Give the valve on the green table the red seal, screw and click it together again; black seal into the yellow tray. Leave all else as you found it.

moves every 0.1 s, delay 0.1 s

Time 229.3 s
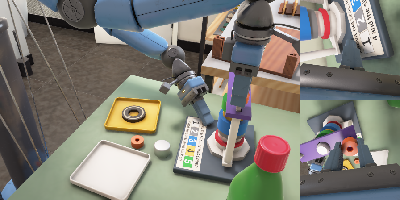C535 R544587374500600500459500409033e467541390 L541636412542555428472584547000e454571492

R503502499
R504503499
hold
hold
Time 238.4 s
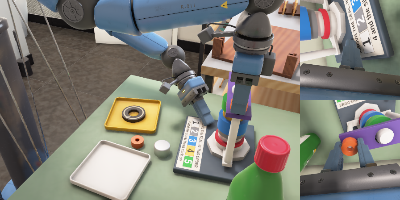C535 R544591374500600499553500585033e467541390 L541636412542555428472584547000e454571492

R502502500500554500500
R502502500500554500500
R502502500500555500500
R502502500500555500500
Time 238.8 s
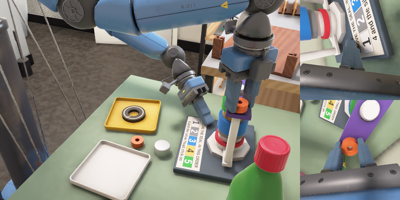C535 R544591374500600499596500528033e467541390 L541636412542555428472584547000e454571492

R502502500500554500500
R502502500500554500500
R502502500500554500500
R502502500500555500500
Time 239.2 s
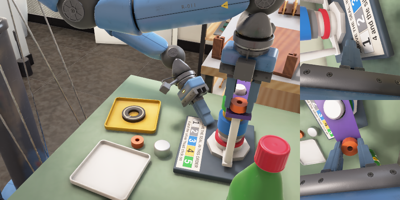C535 R544591374500600500585500448033e467541390 L541636412542555428472584547000e454571492

R502502500500555500500
R502502500500554500500
R502502500500551500510
R502502500500532500507
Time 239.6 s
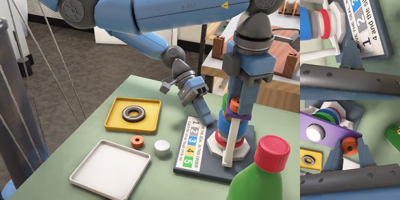C535 R544591374500600500509500400033e467541390 L541636412542555428472584547000e454571492

hold
hold
R502501499500500500500
hold
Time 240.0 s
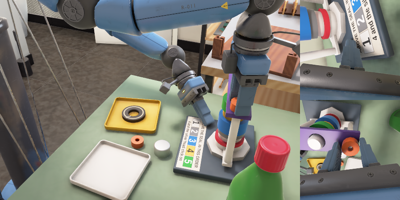C535 R544592374500600500500500400040e467541390 L541636412542555428472584547000e454571492

hold
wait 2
R502501499500477500500
R502501499500453500500
R502501499500446500500
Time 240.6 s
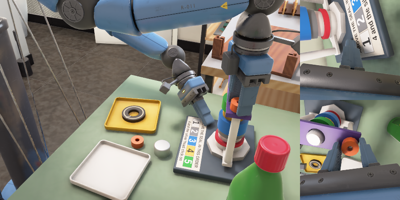C535 R544591374500600500535500406040e467541390 L541636412542555428472584547000e454571492

R502501500500446500500
R502502500500446500500
R502502499500446501500
R502501499500445501500
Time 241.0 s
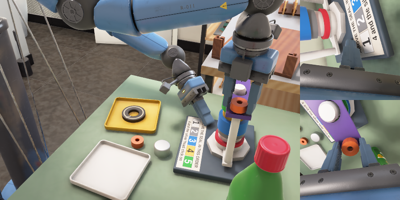C535 R544592374500600500593500463040e467541390 L541636412542555428472584547000e454571492

R502501500500446500500
R502502500500446500500
R502501499500446500500
R502501499500445500500
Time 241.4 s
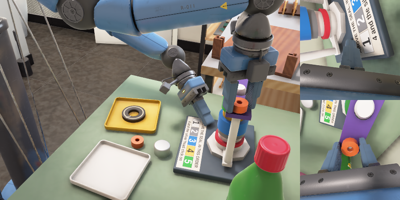C535 R544592374500600500594500534040e467541390 L541636412542555428472584547000e454571492

R502502499500445501500
R502501500500446501500
R502501500500446500500
R502502500500446500500
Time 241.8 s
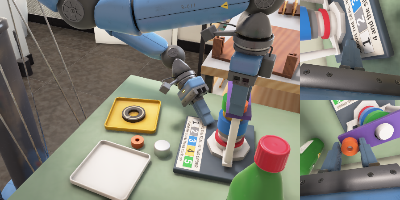C535 R544591374500600500527500596040e467541390 L541636412542555428472584547000e454571492

R502501499500446500500
R502501499500445500500
R502502499500445501500
R502502499500446501500
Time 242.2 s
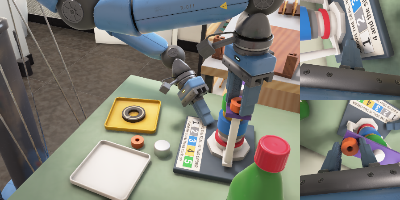C535 R544592374500600500456500590040e467541390 L541636412542555428472584547000e454571492

R502501500500446500500
R502501500500445500500
R502501500500449500500
R502501499500469500500
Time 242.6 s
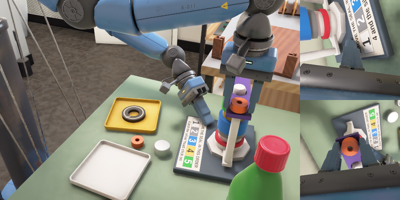C535 R545591374500600500402500519040e467541390 L541636412542555428472584547000e454571492

R502502499500490500500
hold
R502501500500500500460
hold
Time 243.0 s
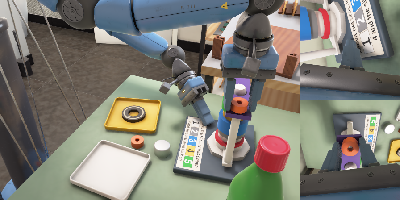C535 R545591374500600500401500510040e467541390 L541636412542555428472584547000e454571492

hold
R502502499
R502502499500504501500
R502502499500524501500
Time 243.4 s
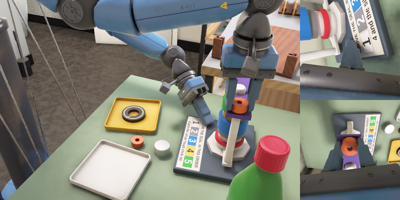C535 R544591374500600500401500512033e467541390 L541636412542555428472584547000e454571492

R502502499500544500500
R502502499500552500500
R502502499500554501500
R502502499500555500500
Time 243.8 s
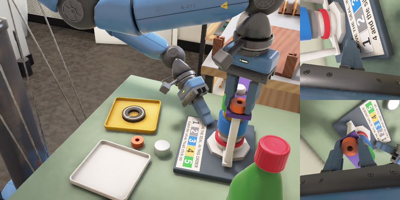C535 R545591374500600500435500576033e467541390 L541636412542555428472584547000e454571492

R502502499500555500500
R502502499500554500500
R501502500500554500500
R501502500501555500500
